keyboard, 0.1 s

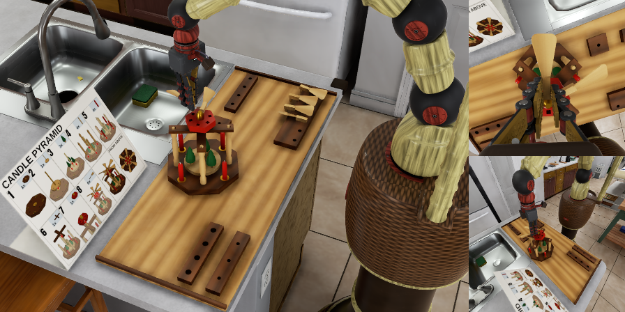R -123 1123 1357, 1 100 0, 66 -1 75, 11. Base. Camera 1385, 0 70 71, 100 0 0

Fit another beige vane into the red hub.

> f2 x11
